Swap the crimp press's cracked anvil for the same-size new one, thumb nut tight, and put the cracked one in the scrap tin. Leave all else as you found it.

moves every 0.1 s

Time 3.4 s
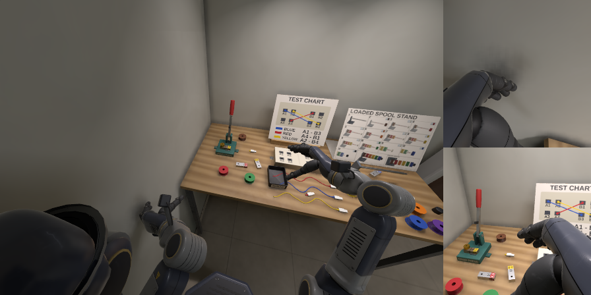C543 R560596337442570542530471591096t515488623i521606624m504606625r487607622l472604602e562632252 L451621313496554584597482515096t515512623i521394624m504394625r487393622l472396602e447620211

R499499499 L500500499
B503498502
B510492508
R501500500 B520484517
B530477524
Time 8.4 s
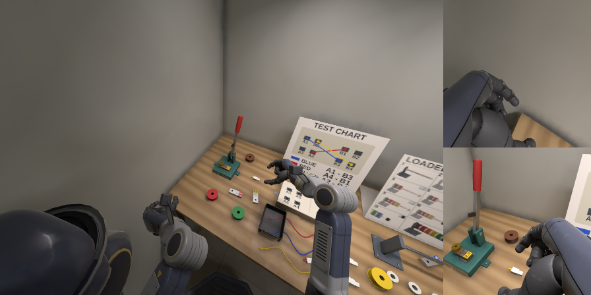C543 R545619340443577530534489593036t515511624i515581625m506544574r490540566l479539560e557635243 L452621313496554584597482516030t515485624i515422625m506456575r490460566l479461560e447620212

R477534504491502500500t500501500i500497500m500499500r499500500l501500500 Lt500501500i500502500m500500499r501500500
R480530504493502500500t500503500i500496500r499500500l500500501 Lt500501500i500502500r501500500
R482525503495502500500t500506499i500492499r500501500l500500501 Lt500502501i500497501m500500501r500500501l500500501
R486521501496501500500t502529493i503471492m500500497r500500497l500500498 Lt500498500i500499500r499500500
R490514500497501500500t500503500i500497500m500501500r501500500l500500499
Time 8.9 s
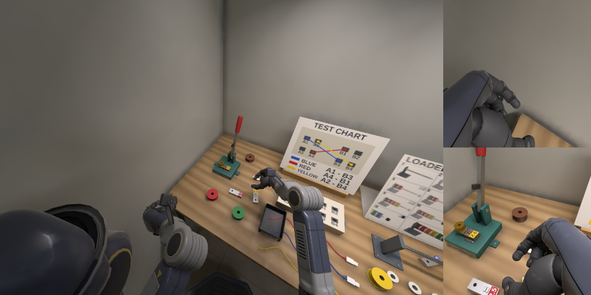C543 R535634341444580523537500593004t516532622i517558622m506543573r490540565l479539559e556636239 L452621313496554584597482516027t515482625i515425625m506457575r490460566l478461560e448620212

R495506500t499493501i499510502
Rm500500502l500500501
Rr500500501
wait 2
Rt501500500
R500499498 L500500498
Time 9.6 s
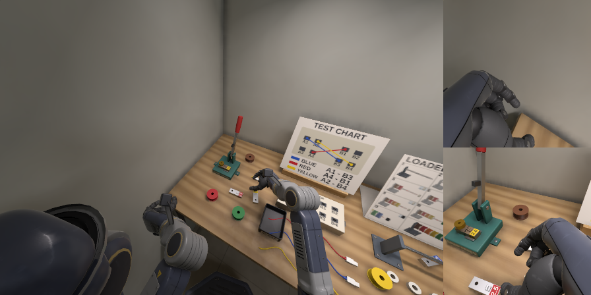C543 R535634342444580522537500593026t514518624i515575626m506543574r490540566l478539559e555636239 L452621313496554584597482516026t515482624i515424625m506457575r490460566l478461560e447620212

hold
L499499498
R500499499
hold
L500500499
L501500499
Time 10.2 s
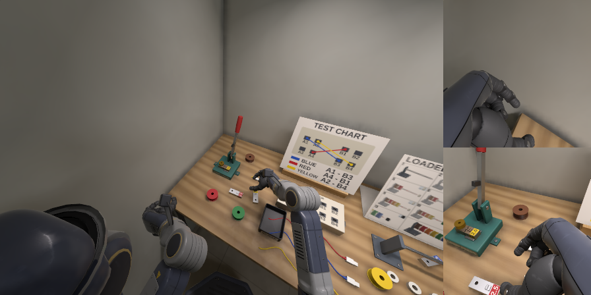C543 R535634341444580522537500593026t515518624i515575626m506543574r490540566l478539559e555636239 L452621313496554584597482515026t515482624i515424625m506457575r490460566l478461560e447620211

L502502501498502500500
L504504503496504501500
L506506504495506502500
L509509505493508502500
L512511507491510503500e500508512
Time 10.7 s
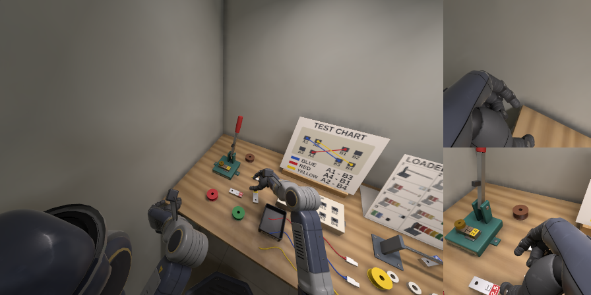C543 R535634341444580522537500593026t515518624i515575626m506543574r490540566l478539559e555636239 L456625315503562579599486507026t515482624i515424625m506457575r490460566l478461560e448622213

L514513509490512504500e500510515
L516514510489515504500e501510515
L518515511488517504500
L520515512487519505500
L522515513487522506500
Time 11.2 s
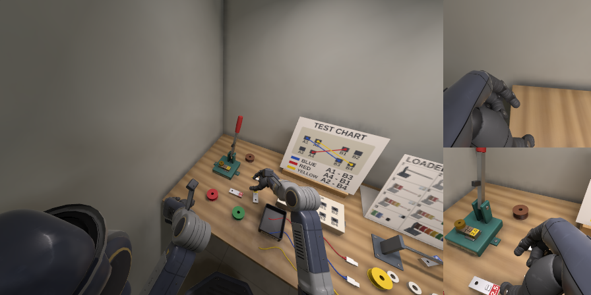C543 R535634341444580522537500593026t515518624i515575626m506543574r490540566l478539559e555636239 L466634321519579559597493477026t515482624i515424625m506457575r490460566l478461560e449628223

L523514514487524506500
L524513514488526506500
L525511514488528507500
L525508515489530508500
L524506515491532507500
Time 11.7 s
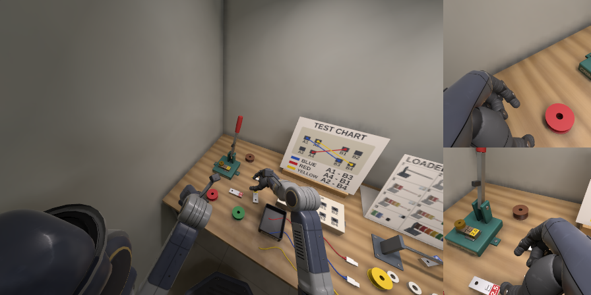C543 R535634341444580522537500593026t515518624i515575626m506543574r490540566l478539559e555636238 L481641328530592525573495432026t515482624i515424625m506457575r490460566l478461560e450634238

L523504514493533507500
L522502514495533507500
L519501515496533507500
L515501515497533507500
L511501515498532505500
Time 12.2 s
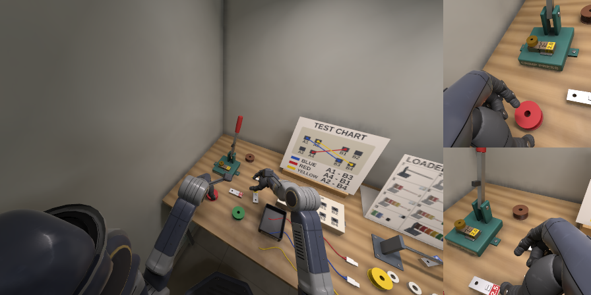C543 R535634341444580522537500593026t515518624i515575626m506543574r490540566l478539559e555636238 L491643336524597499520494402026t515482624i515424625m506457575r490460566l478461560e451636253

L507501516500530503500
L503500517502529502500
L501498517503527501500
L500495517505525499500
L498493517507523498500e502498515
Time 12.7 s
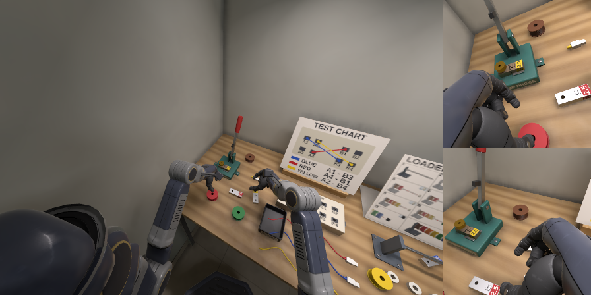C543 R535634341444580522537500593026t515518624i515575626m506543574r490540566l478539559e555636238 L492642346519598493468499405026t515482624i515424625m506457575r490460566l478461560e451636265

L497491517508520497500
L497489517510518497500
L496488517511516497500
L496487515510514496500
L495487514510512496500
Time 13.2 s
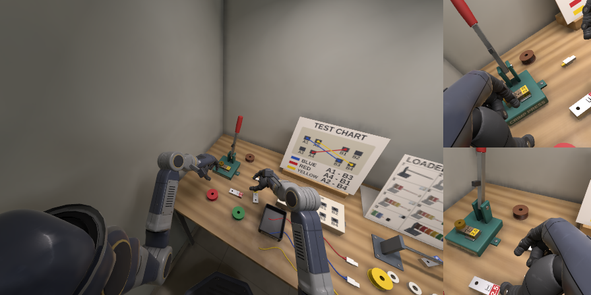C543 R535634341444580522537500593026t515518624i515575626m506543574r490540566l478539559e555636238 L490636356525597503441518421026t515482624i515424625m506457575r490460566l478461560e450635272

L495488512510509497500e501498508
L496489509509507498500e503499507
L498491507507506498500
L498493505505504499500
L498495503503502499500
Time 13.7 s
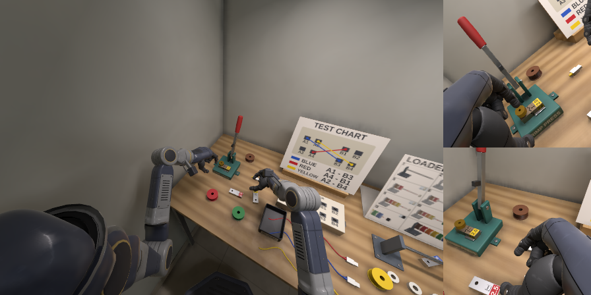C543 R535634341444580522537500593026t515518624i515575626m506543574r490540566l478539559e555636238 L489631361529595513433530432026t515482624i515424625m506457575r490460566l478461560e450634276

hold
hold
L500500499
hold
Re507499501
Re512499501
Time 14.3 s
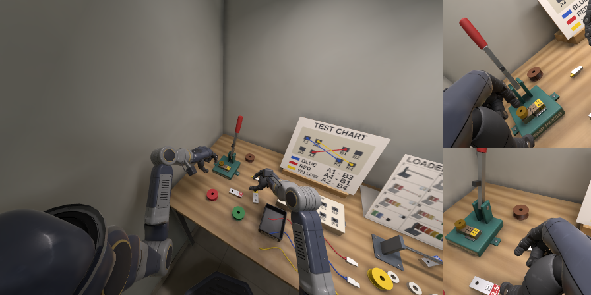C543 R535634341444580522537500593026t515518624i515575626m506543574r490540566l478539559e557636238 L488631361529595514433531432026t515482624i515424625m506457575r490460566l478461560e450634276

Re512499501
Re512499501
Re512498501
Re513498502
Re514498502
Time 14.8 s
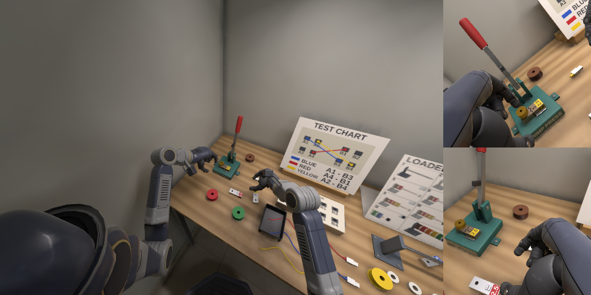C543 R535634341444580522537500593026t515518624i515575626m506543574r490540566l478539559e563635238 L488631361529595514433530432026t515482624i515424625m506457575r490460566l478461560e450634276

Re515498502
R500499499e516497502
Re518496503
Re520495503
Re522493503
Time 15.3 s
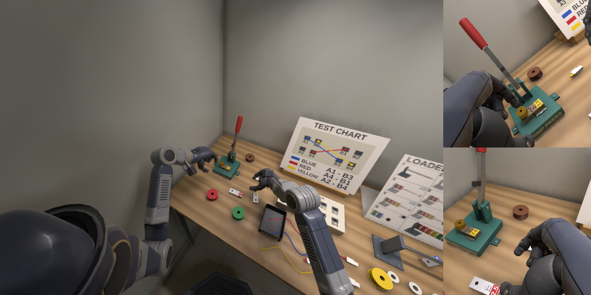C543 R534634341444580523538500593026t515518624i515575626m506543574r490540566l478539559e572633239 L488630361529595514433530432026t515482624i515424625m506457575r490460566l478461560e450634276

Re524491504
Re526490505
Re526489506
hold
hold
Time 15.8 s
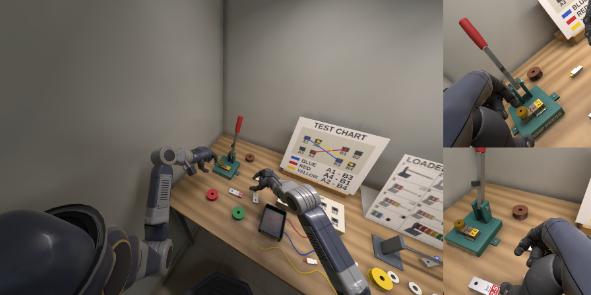C543 R535634341444580523538500593026t515518624i515575626m506543574r490540566l478539559e584629241 L488631361529595514433530432026t515482624i515424625m506457575r490460566l478461560e450634276

hold
L505503509499504504500
L512507520498509508500
L515509526498512510500
L516510527497513511500
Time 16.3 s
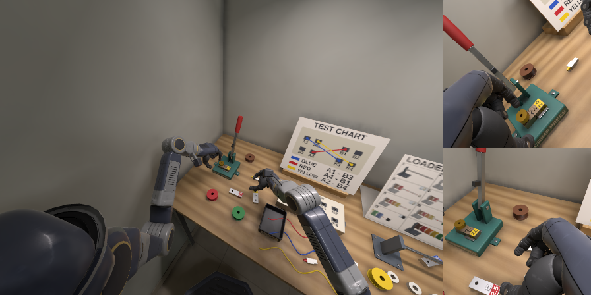C543 R535634341444580522538500593026t515518624i515575626m506543574r490540566l478539559e584629241 L493634370519598507421519442026t515482624i515424625m506457575r490460566l478461560e450630287

L516511526497513512500
L515512524498513512500
L514517522498511511500
L512522520499509508500
L507522512500505504500
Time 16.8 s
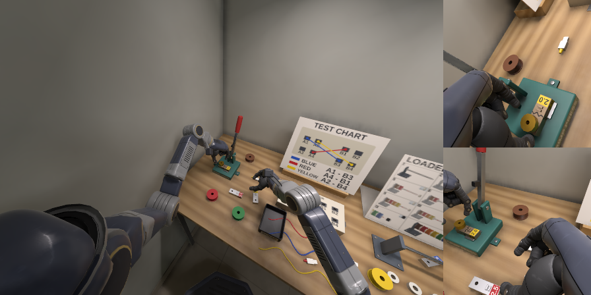C543 R534634341444580523538500593026t515518624i515575626m506543574r490540566l478539559e584629240 L500644383501600500409500459026t515482624i515424625m506457575r490460566l478461560e452619305

L502519503
L500511499
hold
hold
hold
L501502499t500496500i500503500
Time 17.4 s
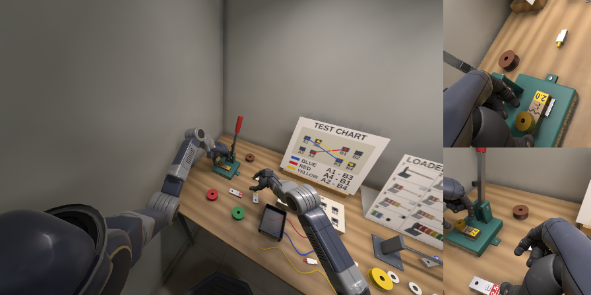C543 R534634341444580522537500593026t515518624i515575626m506543574r490540566l478539559e584629240 L500648383500600500409500459026t515482624i515424625m506457575r490460566l478461560e452619305

L501504498t500495500i500504500
L500504498
L500503498t500493500i500507500
Lt500496500
Lt500496500i500504500
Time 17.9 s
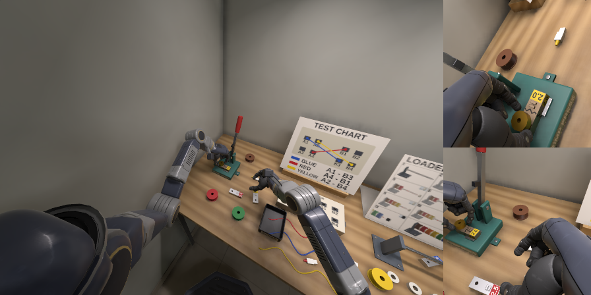C543 R534634341444580522537500593026t515518624i515575626m506543574r490540566l478539559e584629240 L500651383500600500409500459016t515475624i515432625m506457575r490460566l478461560e453620304

Lt500501500i500504500
L500499499499496501500t500498500i500501500l501500500
L500499499499476501500t500491498i500507498m500500498r500500498l501500498
L500499499500456500500t501483495i502514495m500500497r500500497
L500499499501449500500t502479493i503519493m500500497l501500497
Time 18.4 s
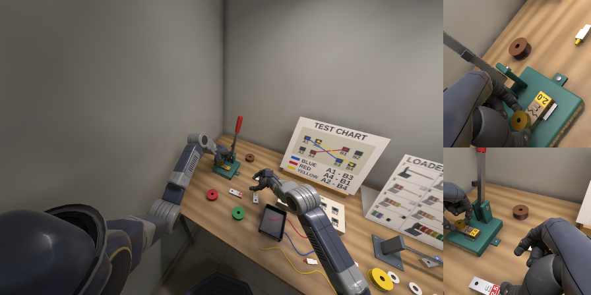C543 R534634341444580522537500593026t515518624i515575626m506543574r490540566l478539559e584629240 L500651382500600499428499431012t514472624i516435625m506456573r490460565l479461558e454624298

L500499499501448500500t503481494i503518494m500500497r500500497
L500499499501447500500t504481494i502519494m500500497r500500497l501500497
L500499499500447501500m500500497
L500499499500447501500m500500497r500500497l500500498
L500499499500445501500m500500497l500500498
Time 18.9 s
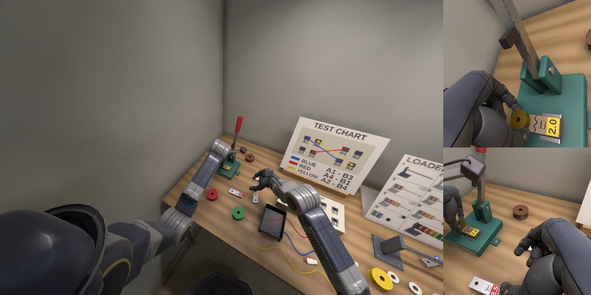C543 R534634341444580522537500593026t515518624i515575626m506543574r490540566l478539559e584629240 L500651383501600500519499402011t514471624i515435625m506456569r490460561l479460555e464626295

L500499499500445501500
L500499499500446501500t504484496i503517495m500500498r500500498l500500498
L500498498500463501500t501493498i501507498m500500499r500500499l501500500
L500498498499487501500t500501500i500499500m500500501r500500501l500500501
L500499499499516500500t500502500i500498500m500500502
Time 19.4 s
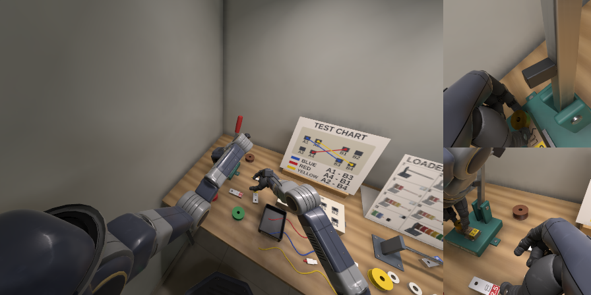C543 R534634341444580522537500593026t515518624i515575626m506543574r490540566l478539559e583629240 L500650383500600500580500441012t514472624i515433625m507456566r490460559l479460553e477616303

L499499499499541500500t500503500i500498500
L499500498500552500500t500503500i500499500
L499500498500555500500e466519482
L499500499500554500500
L499500500500553499500
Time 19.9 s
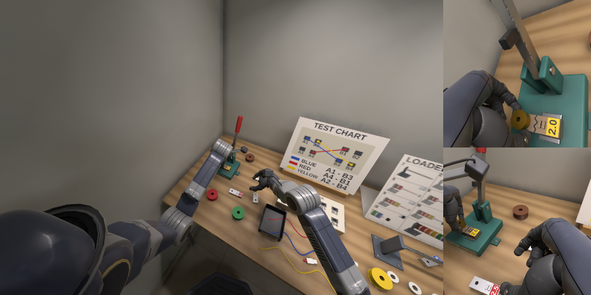C543 R534634341444580523537500593026t515518624i515575626m506543574r490540566l478539559e584629241 L500651383499600499502499400016t514475624i515431625m507456568r490460560l478460554e462626294

L500499499500553499500t500501500m500500502r500500502l501500501
L500498499500553499500t501501500m500500506r500500504l501501504
L499499500500553499500t501496501i500504500m500500506r500499506l501501505
L499499500500554499500t501496501l500500504
L499499500500540499500i500504500
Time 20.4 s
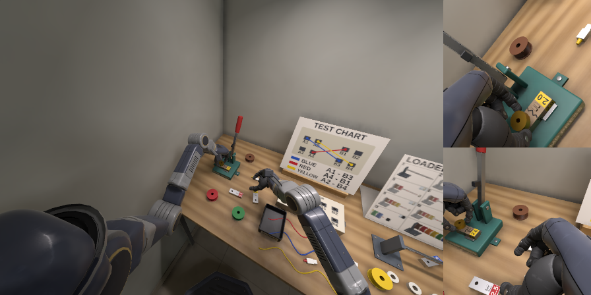C543 R534634341444580523537500593026t515518624i515575626m506543574r490540566l478539559e584629240 L500651383499600500416499445014t515474625i515433625m507457574r490460566l479461559e453622302

L499498500500518499500t500496499i500503499
L500499499500490499500t501488496i502510497m500500498r500500497l500500498
L500499499500464500500t501481494i503518494m500500497
L500499498500450500500t502479494i503519494m500500497l501500497
L501498499500447500500t503480494m500500497r500500497l501499497
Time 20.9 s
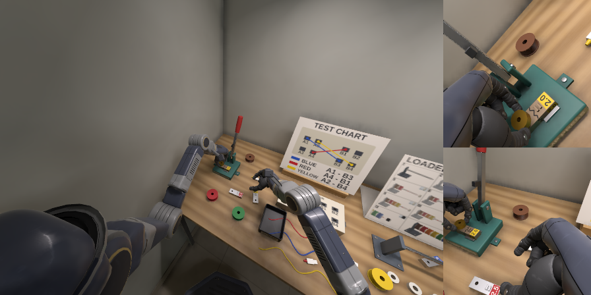C543 R534634341444580522537500593026t515518624i515575626m506543574r490540566l478539559e584629240 L500651383500600499436499423011t514472624i516435625m507456571r490460563l479461557e455625297

L501498499500447500500i502520493m500500497r500500497
L501499499501447500500m500500497l501499498
L500499499501447501500m500500497r500500497l500500498
L500498499500446501500
L500498499500444501500t504481494m500500497r500499497l500500498
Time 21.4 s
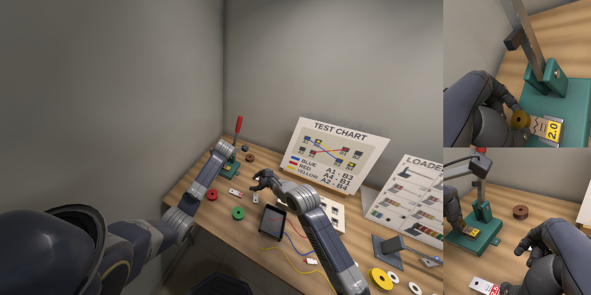C543 R534634341444580522537500593026t515518624i515575626m506543574r490540566l478539559e584629240 L500651383500600499531499405011t514471624i515435625m507456567r490460559l479460554e466625296

L501498499500444501500
L501498499500455501500m500500497r500499498l500499498
L501498498500477501500
hold
L500498498500499500500m500499499r499499499l500499499
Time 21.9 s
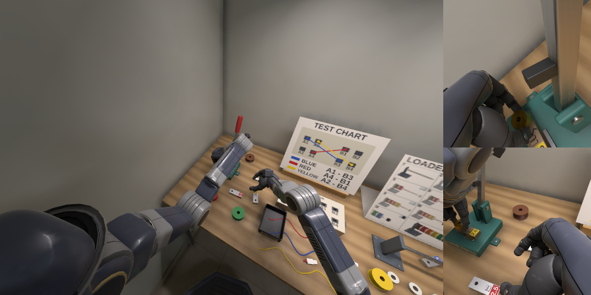C543 R534634341444580522537500593026t515518624i515575626m506543574r490540566l478539559e584629240 L500651383500600500581500441011t515471624i515435625m507456564r491459557l478459552e477616303

hold
Lt501489497i502511497r500499500
L501498499t500499500i500501500m500501501r501501501l500501500
L501498499500511499500t500501500i500499500
L500499499500532499500t500503500i500498500e476519488
